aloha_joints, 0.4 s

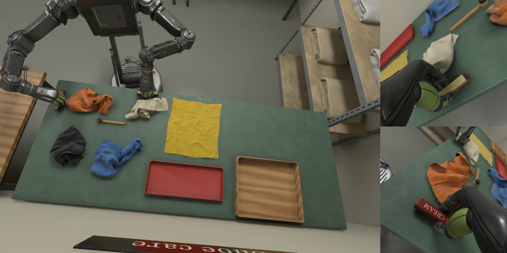R joints 67 57 -53 71 107 -90 -67, 507 -346 24, -2 0 -100, 18 98 0, 17, tips 16 29 125, 21 60 126, 4 60 125, -12 59 122, -28 56 109. L joints 73 44 -68 108 55 -77 46, 526 140 30, 0 0 -100, -97 26 0, 13, tips 16 -32 124, 21 -61 125, 4 -60 125, -13 -58 121, -28 -59 109. Torso joints 327. Base. Camera 1108 224 1005, -32 13 -94, 18 98 8
[1.280, 0.761, -1.190, 1.893, 0.964, -1.348, 0.809, 0.14, 0.016, -0.032, 0.124, 0.021, -0.061, 0.125, 0.004, -0.060, 0.125, -0.013, -0.058, 0.121, -0.028, -0.059, 0.109, 1.176, 0.991, -0.927, 1.246, 1.875, -1.563, -1.170, 0.17, 0.016, 0.029, 0.125, 0.021, 0.060, 0.126, 0.004, 0.060, 0.125, -0.012, 0.059, 0.122, -0.028, 0.056, 0.109, 0.327, 0.000, 0.000, 0.000]

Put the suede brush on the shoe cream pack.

[1.362, 0.745, -1.150, 1.888, 1.034, -1.440, 0.815, 0.00, 0.016, -0.041, 0.122, 0.020, -0.056, 0.124, 0.004, -0.058, 0.124, -0.012, -0.057, 0.121, -0.028, -0.058, 0.109, 1.254, 1.027, -0.941, 1.325, 1.881, -1.542, -0.984, 0.02, 0.016, 0.046, 0.120, 0.021, 0.052, 0.123, 0.004, 0.055, 0.124, -0.012, 0.056, 0.121, -0.028, 0.056, 0.109, 0.328, 0.000, 0.000, 0.000]
